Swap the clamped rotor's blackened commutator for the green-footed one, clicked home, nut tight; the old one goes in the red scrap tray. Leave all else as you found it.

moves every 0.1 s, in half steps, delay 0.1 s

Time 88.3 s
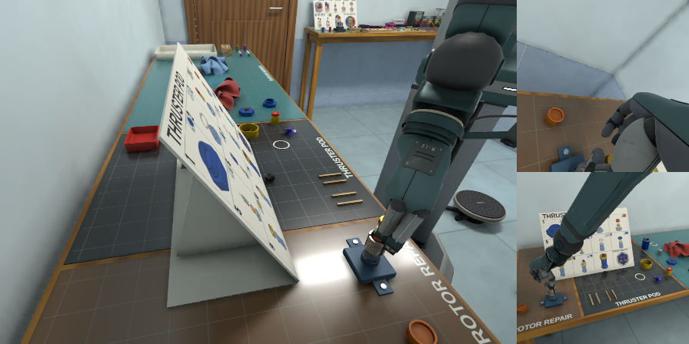C536 R550571309496600495438494422010t518529607i518564608m507544574e606459386

R500498555498506501500
R488500552500508500500t500499500
R477504542502508499500
R478502526502506499500i501491497
R484500488500502500500
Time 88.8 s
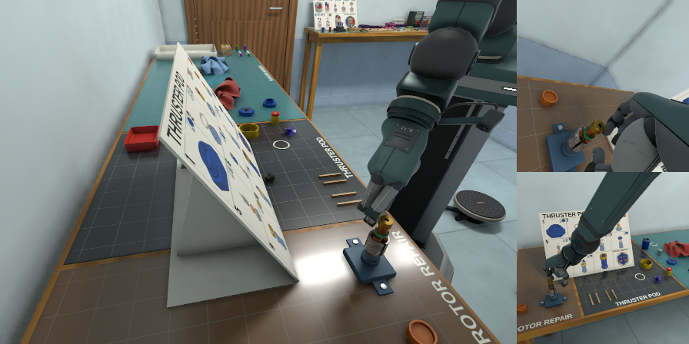C536 R548571320495600494434493425011t518529606i517566608m507544574e606454391

R489502458500496500500i500499499
R500502445500492500500i500501500
R512500448500492500500
R520498462498494501500t501502500
R519500476500496500500
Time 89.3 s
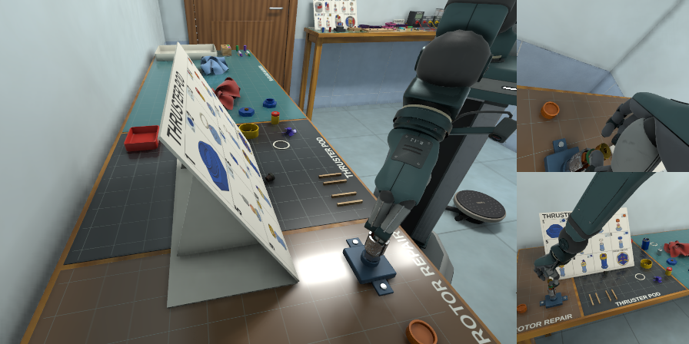C536 R548571310495600494437493422013t518527608i518564607m507544574e605458387

R516502512t500503499
R511496542500502500500t500501499
R500498555498506501500
R488502552500508500500
R480504543502508499500t500499500
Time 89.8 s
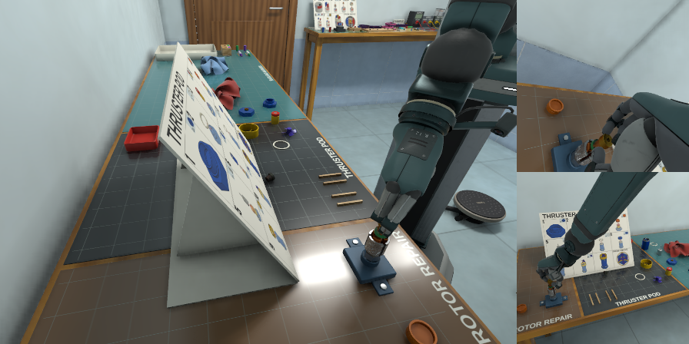C536 R550570316495600494436492423012t518530606i518570609m507544574e607455389

R478502530501506497500i500491498
R487500509500504500500i501493498
Ri500498500
Ri500501500
hold
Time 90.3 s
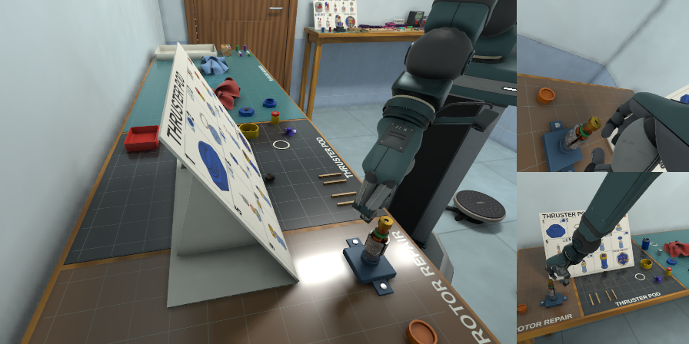C536 R547571321495600495433493426010t518529606i518563607m507544574e605455391

hold
hold
R497500479500498500500
R494500455500496500500
R501500444500492500500
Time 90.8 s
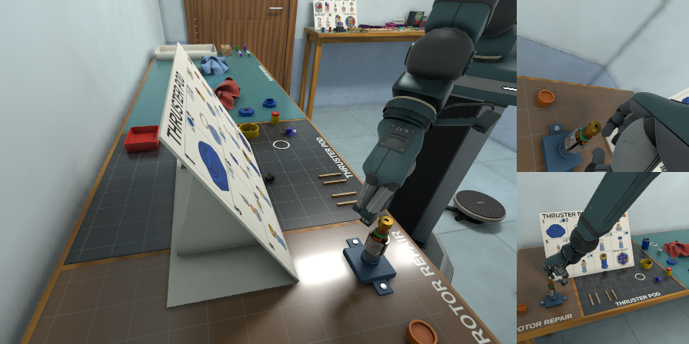C536 R546571318495600495434493425010t518529606i518565607m507544574e605455390

R513500445500492500500
R519496460498494501500
R517500477498496501500t500504498
R517502514
R514498542500502500500t500501500
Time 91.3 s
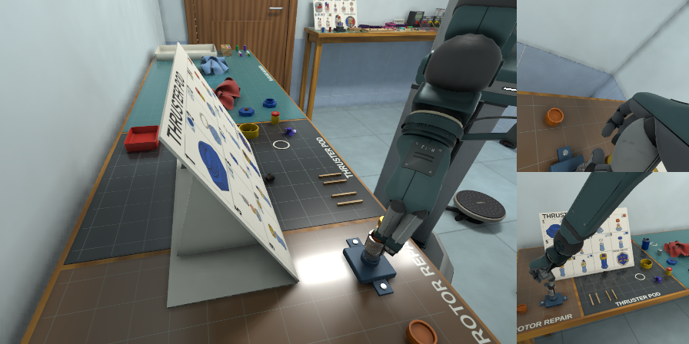C536 R550571308496600494438493422010t518529606i518565607m507544574e606459386

R500498555500506500500
R488500552500508500500
R477502542502508499500i500496499
R477502524502506499500i501491498
R483500489500502500500i501493498
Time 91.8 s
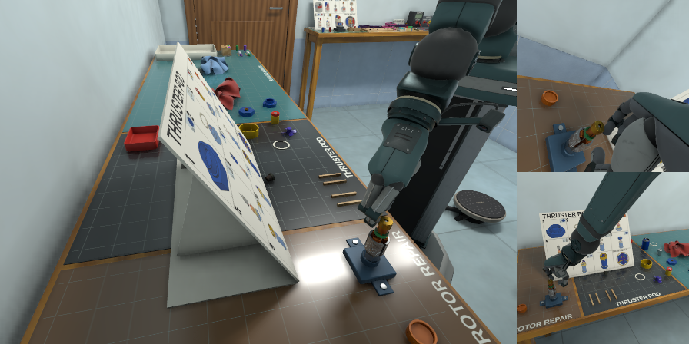C536 R548571320495600495434493425011t518530606i517567608m507544574e606454391

R489502460500498500500i500499499
R501500447500494500500i500501500
R514498447500492500500
R521498459500492500500
R516500475
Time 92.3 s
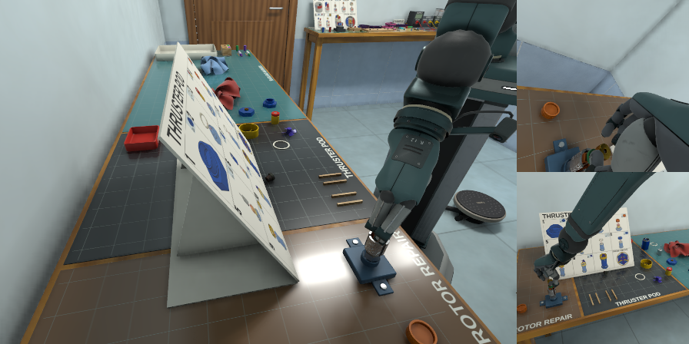C536 R549571310496600495437493423012t518527608i518564607m507544574e605458387

R512502509
R505496534498502501500
R499498532498504501500
R498500522
R502502517502502499500
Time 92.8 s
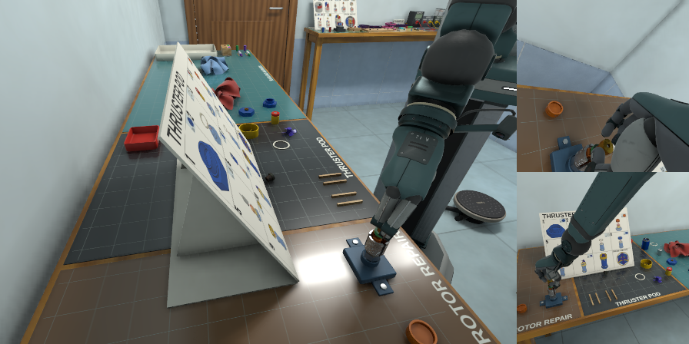C536 R550571314495600494437492423010t518529606i518565608m507544574e606457388

R506500515
R505500518
R506502519i500495499
R505504518i500492498
R504504516500502500500i501489497
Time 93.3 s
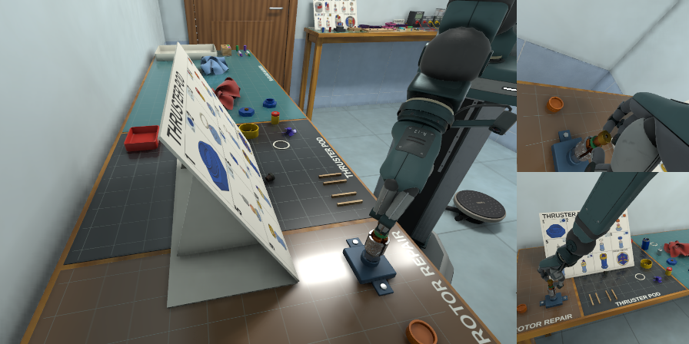C536 R551570316495600494436493423014t518529606i517573610m507544574e607455389

R504504516i501486496
R502504517i502485495
R501504515502502499500i503483493
R502504512i503482493
R500502509i503481492
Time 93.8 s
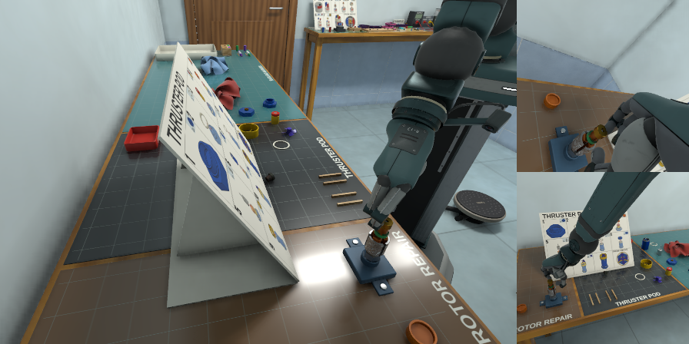C536 R549571318495600494435493424014t518529606i516572610m507544574e606454390

R499502510500502500500i503481492
R496502509i504482491
R493500504500502500500i502489494
R488500500i500501500
R486498499i498510505
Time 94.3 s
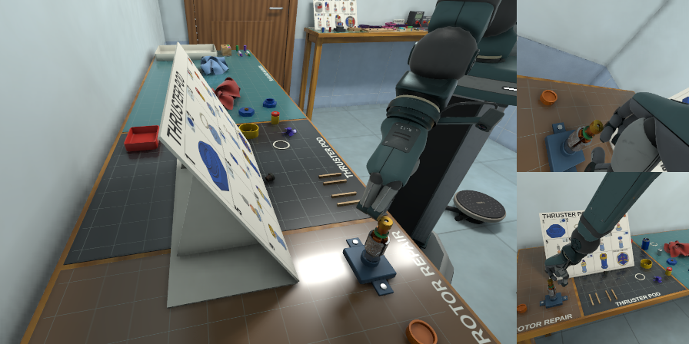C536 R548571320496600495434493426003t518530606i520552601m507544574e605455391

R491490496i498511506
R496482493i498509504
R505482484500498500500i499504502
R511486478500496500500
R513496479500496500500
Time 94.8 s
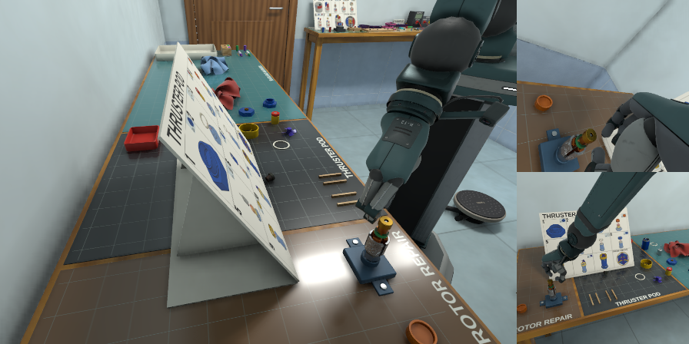C536 R547568317496600495434493425009t518530606i518564607m507544574e606454391

R514508483500496500500
R510516492
R504520498
R505514502
R507506505
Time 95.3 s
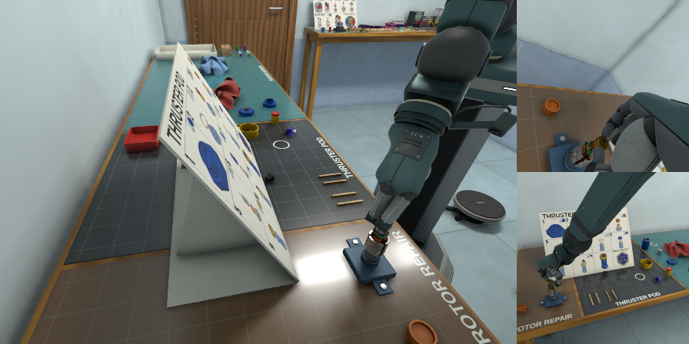C536 R549571314496600495436493423010t518530606i518564608m507544574e606456389

R509500511
R510500515
R512502518
R513502520i501494498
R511502519i502490497
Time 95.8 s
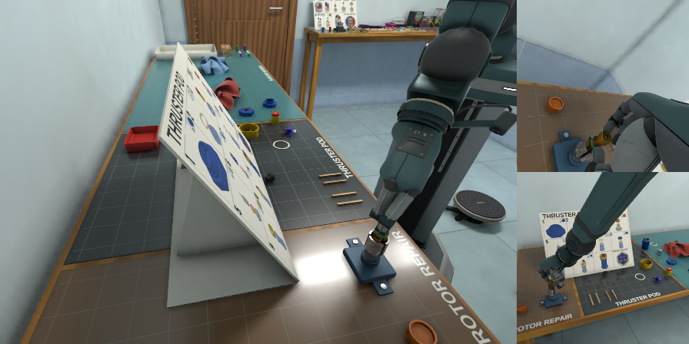C536 R551570316495600494436493423014t518530606i516573610m507544574e607455389

R511504519i502486496
Ri502483494
R507504517i502480493
R504504516i502478492
Ri503476491
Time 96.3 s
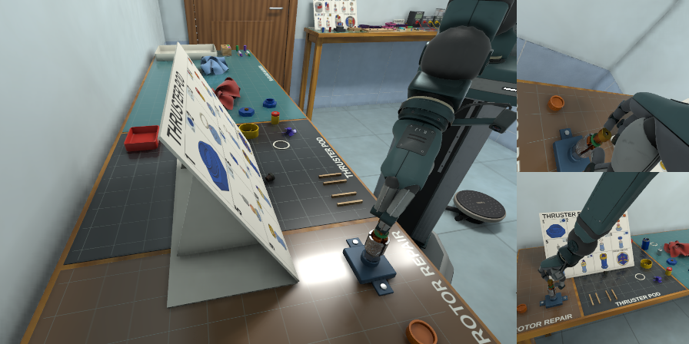C536 R551570317495600495436493423016t518529606i517577611m507544574e607454390

R503506519500502500500i503475490
R504508520i504474489
Ri504473488
R507508521501502497500i505472487
Ri504471485
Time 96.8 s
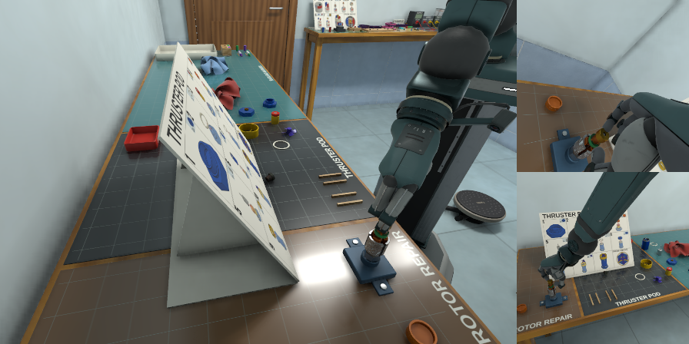C536 R550570317494600494436492424014t518530606i519574611m507544574e607454390

R510508522i505471484
hold
Ri507472483
R512508521i506472483
R507508521
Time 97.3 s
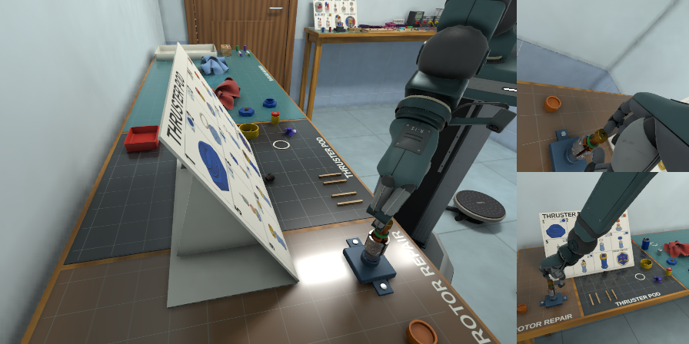C536 R550570317495600494436492424013t518530606i516572610m507544574e607454390

R503508521502502499500
R498508522i506474483
R495506523501504497500
R491506525
R494504519500504500500
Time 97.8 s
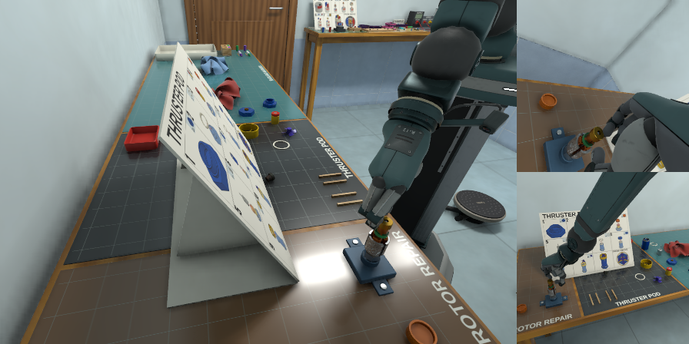C536 R547571319496600495434494425005t518530606i519556602m507544574e606455390

R493498499i498505506
R491502496i496516513
Ri496517513
Ri498512507
R502498499500500500500
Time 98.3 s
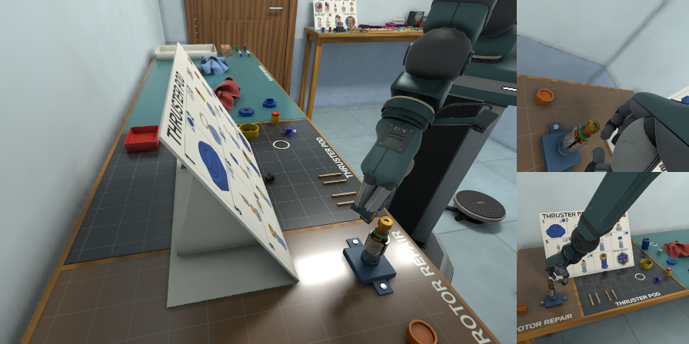C536 R546571320495600495433493426008t518530606i518561606m507544574e605455391

hold
Rt500497504i499504505
Rt500488513i497515514
Rt500473518i497530517
Rt499468514i498534510
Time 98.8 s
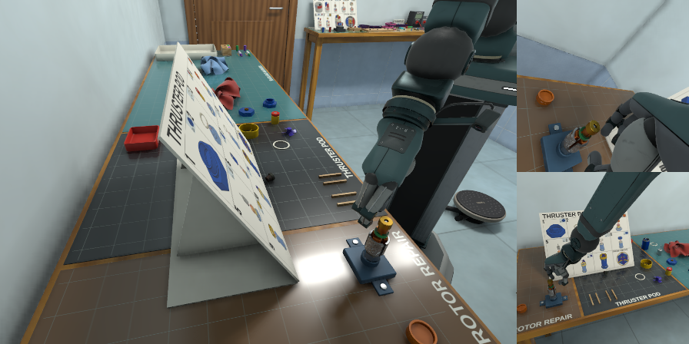C536 R546571319495600495434493426021t518523615i516574619m507544574e605455391

Rt499471504i501522502
Rt498484499i501512498
Rt498491498
hold
hold
R492500518500504500500t500504501i500496501
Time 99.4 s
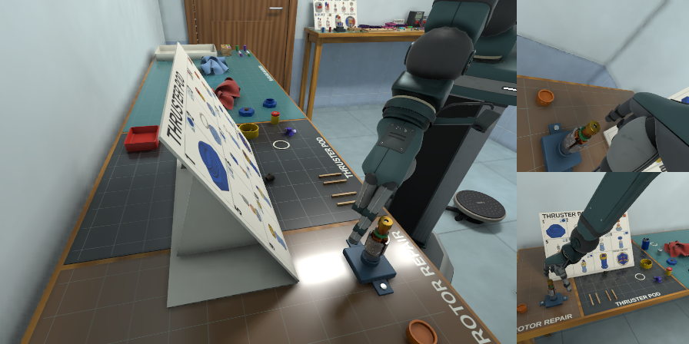C536 R546571319495600495434493426072t515488623i515606624m507544574e605455391

R483500535500508500500t500511501i500488502
R475500546498508501500t500515501i500487501
R473502551499510503500t500513500i500486500
R471502555498512501500t500511500i500488500
R471504555500512500500t500513500i500487500
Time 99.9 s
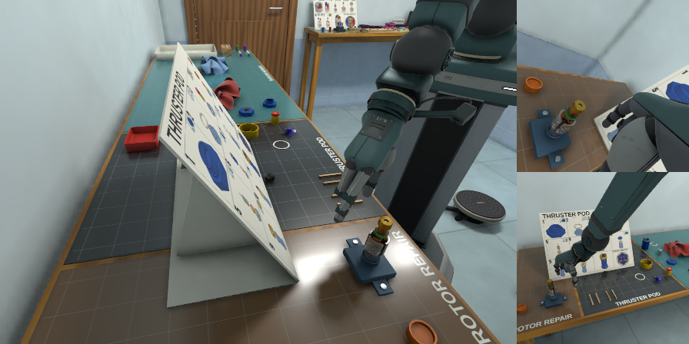C536 R542571329494600494429492430050t515502624i515591625m507544574e603454394

R468506554501510502500t500514500i500487500
R467506552501510502500t500512500i500488500
R467506552498512501500t500510500i500488500
R467508552498512501500t500509500i500495500
R467510552500512500500i500495500
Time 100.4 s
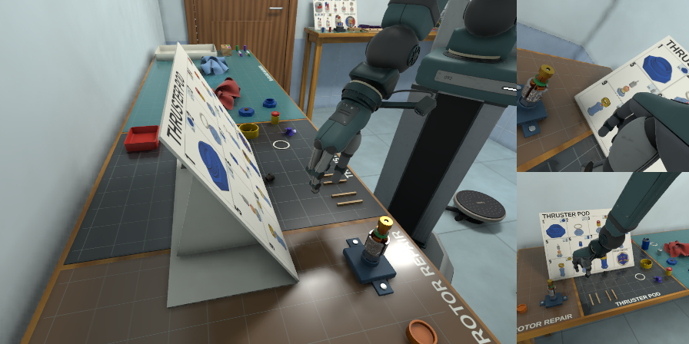C536 R533572343493600494422491438024t515519624i515572625m507544574e599453400

R466510551500512500500t500501499i500496499
R465510549499510503500t500502500i500498500
R463512550499510503500t500504499i500496499
R463512550500512500500t500502500i499500500
R463512550500512500500t500504499i500495499m500500499
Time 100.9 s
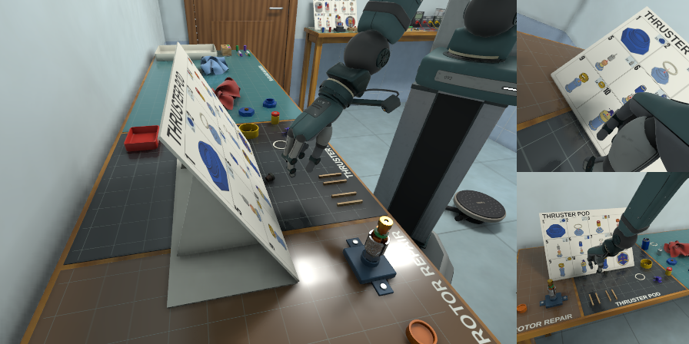C536 R524575356491599494416489447015t515526624i516567625m507544574e594454405

R463514550499510503500t500499500i500501500m499500500
R464516547499510503500t500505499i501496499m500500499
R468514541500510500500t500498501i500503501m500500501
R475510534500508500500
R484506520
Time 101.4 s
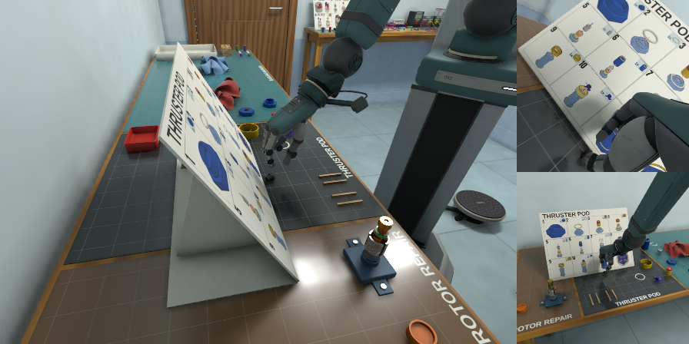C536 R515579368490599495411489456010t516529623i516564624m506544573e589457409

hold
R499500503
hold
hold
hold
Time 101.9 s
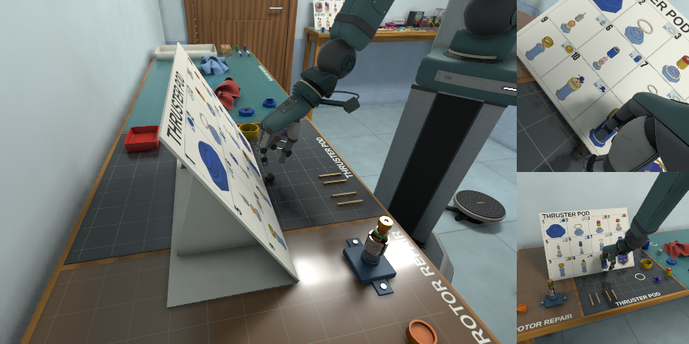C536 R513580371489599495410488458014t515526625i516567625m506544574e587458410

R501508493
R499518487500498500500
R499524487
R500522488501498497500
R501518493
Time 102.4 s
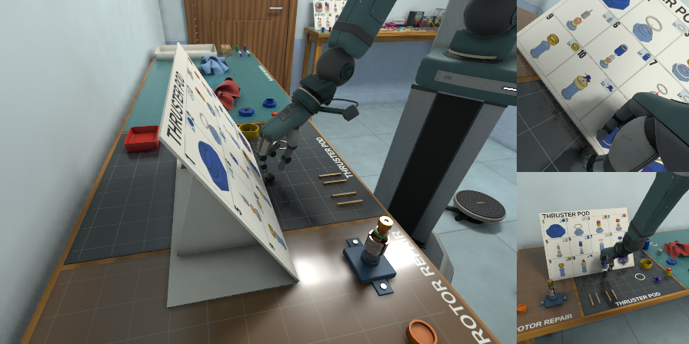C536 R513584369490599495410489457014t515526625i516567625m506544574e586461408

R502516499
R501512502
R501508502
R503506501501500497500
R504506503
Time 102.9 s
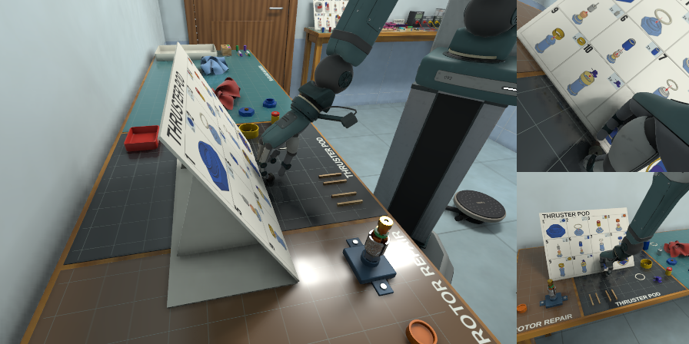C536 R513587368491599496410490457014t515526625i516567625m506544574e584463407

R505506504503500496500
R505504504503500494500
R506504506503500494500
R508506510504502491500
R508506510504502491500i500498500
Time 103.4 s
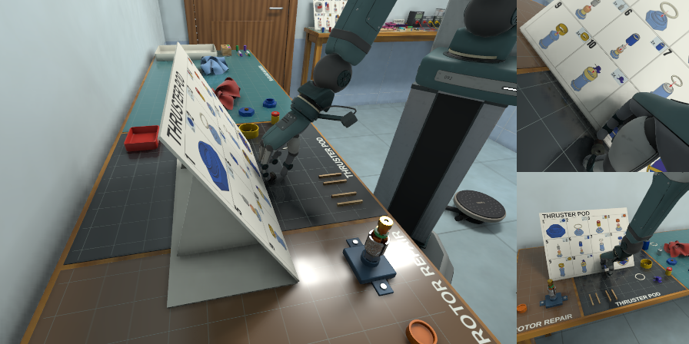C536 R515589370496600498410495457015t515526625i515568626m506544574e584463407

R506500506503500494500
R505500504
hold
R500500500
hold
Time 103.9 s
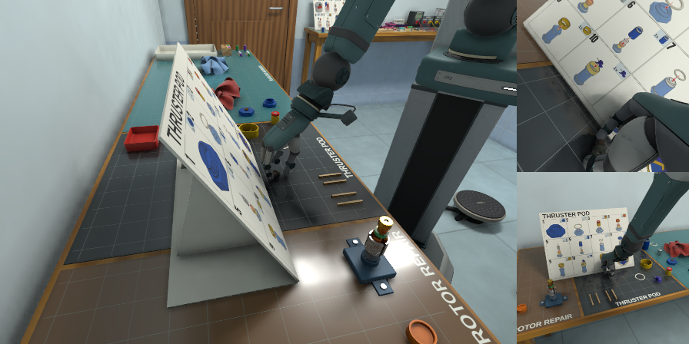C536 R516589371500600500410500457014t515526625i516567626m506544574e584463408

hold
hold
hold
R496500502
R494500506500502500500t500506500i500494500
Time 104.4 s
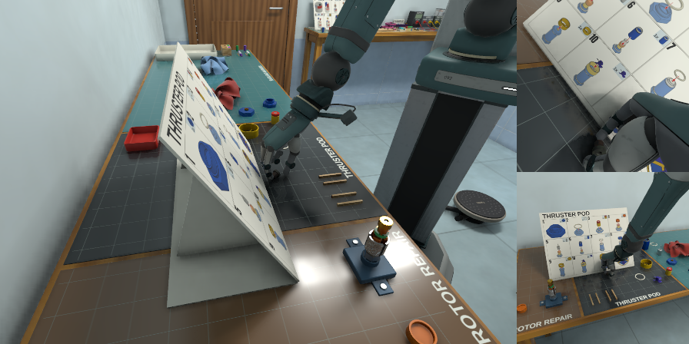C536 R516589371500600500410500457014t515526625i516567626m506544574e584463408

hold
Ri500494500
Rt500505500i501493500
Rt500505500i501493500
R498500501t500503499i501495499
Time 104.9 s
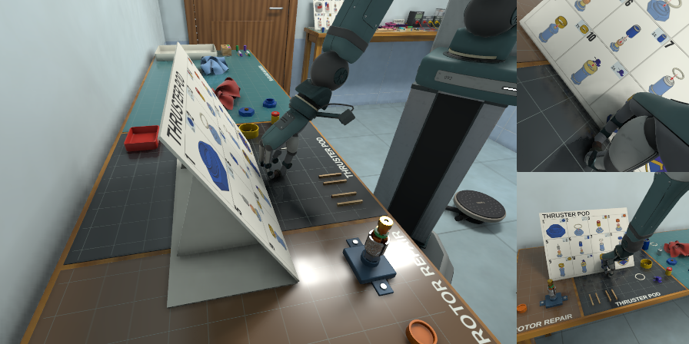C536 R515589372500600500409500458006t515532625i516561626m506544574e584463408

Rt500507497i501492496m500500497
Rt501511496i502490495
Ri501491496m500500497
Rt501512497i501490497m500500497
Rm500500497
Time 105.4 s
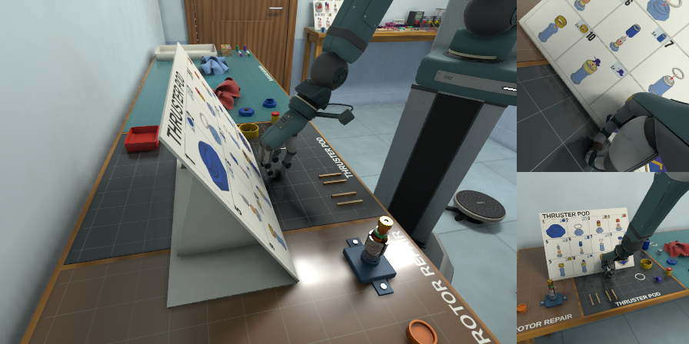C536 R515589372500600500409500458004t516532624i516559625m506544571e584463408

Rm500500497
hold
R502498499m500500497
R505484502
R510464506
R516442507m500500497
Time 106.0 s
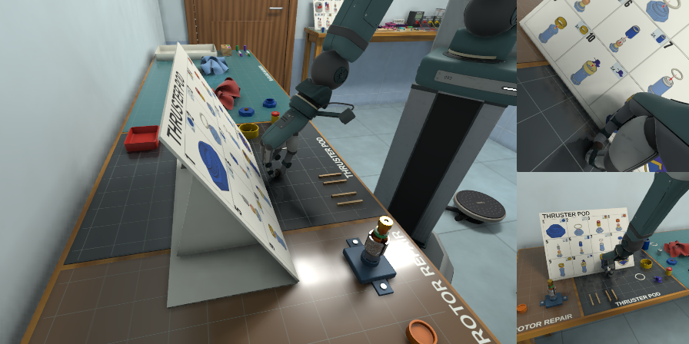C536 R515588372500600500409500458004t516533624i516559625m507544567e585462408

R522428511
R526414511498500501500
R530406513499500503500m500501498
R530406513
R527412512500500500500
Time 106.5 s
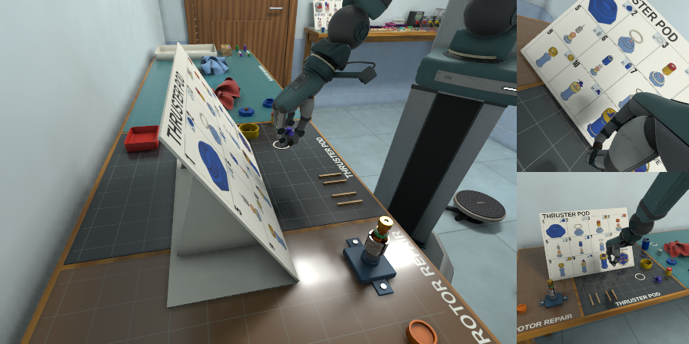C536 R522567375498600499409498458004t516533624i516559625m507544564e598447414

R522432511500500500500
R516454507
R508478502500500500500
hold
hold
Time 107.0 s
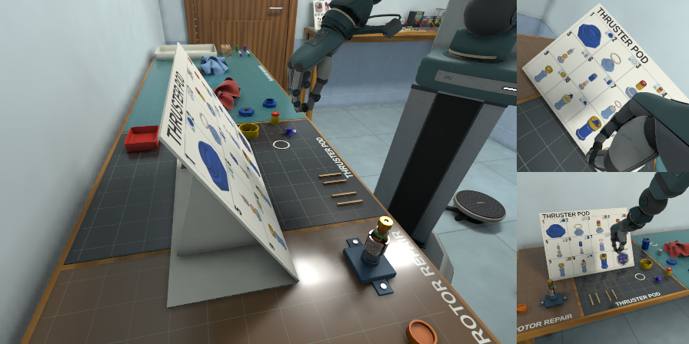C536 R527551377497600499409497458004t516533624i516559625m507545563e610438420

hold
B500500499
B502500493
B507500482
B512500470
R496502500 B516499458
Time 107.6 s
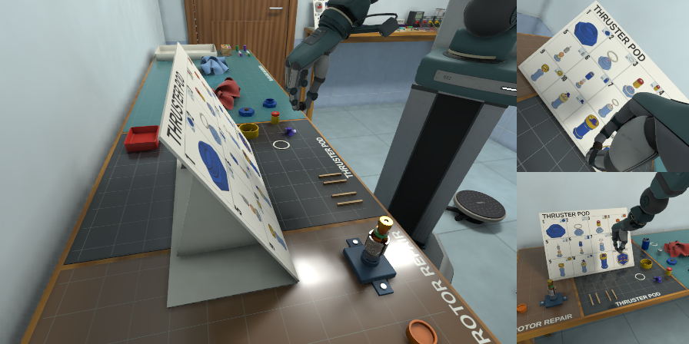C536 R525551379497600499408497460004t516533624i516559625m507545563e609438420

B519499448
B522499440
B525498433
R498500501 B527498427
B528498426
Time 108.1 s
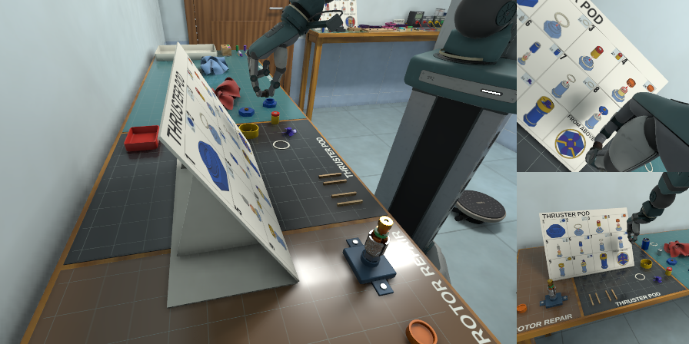C536 R505551400497600500402497480004t516533624i516559625m507545563e596438423

B529498426
B528498426
B527498430
B525498435
B522499443
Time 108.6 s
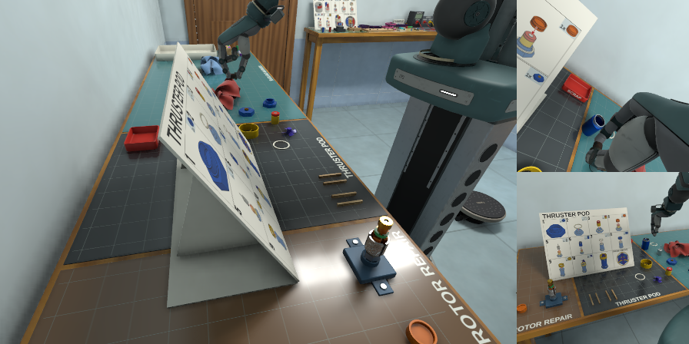C536 R486551435497600500400497508004t516533624i516559625m507545563e580438431

B518499451
B514499461
R502500499 B510499472
B506499485
R501498497
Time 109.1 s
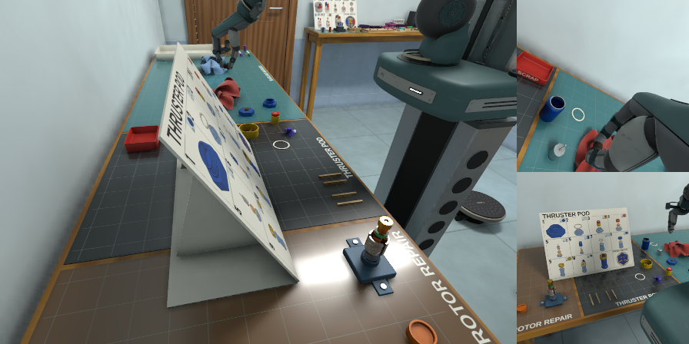C536 R479551457497600501403497525004t516533624i516559625m507545563e571438437

R502498499
hold
hold
hold
R483502489496502502500 B500500500
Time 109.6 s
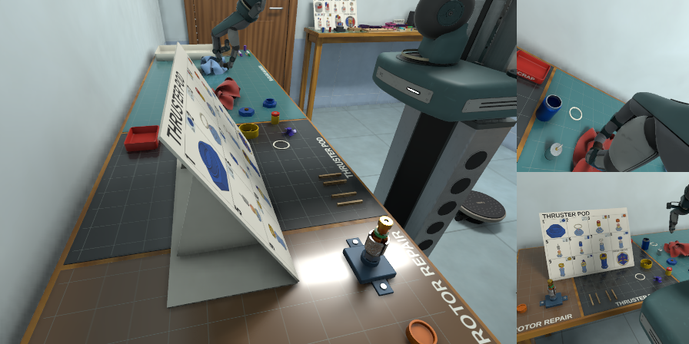C536 R479551458497600501403497526004t516533624i516559625m507545563e571438437

R463504475492504502500
R439510460488506502500
R422512449484508504500
R414512443482508505500
R413512441482510505500
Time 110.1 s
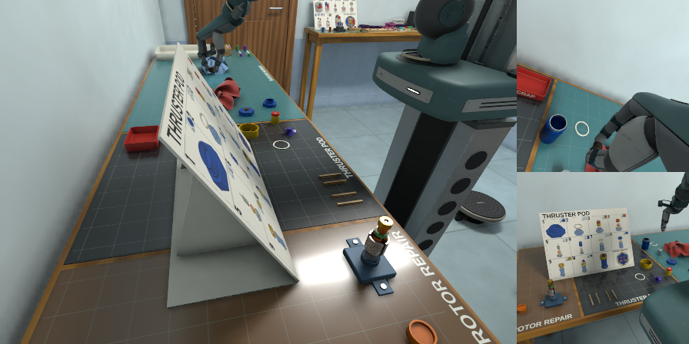C536 R467553450495600492405498530004t516533624i516559625m507545563e562443436

R413514441482510505500
R414514440481512503500
R413516438481512503500
R415522437482512505500
R421532436482512505500
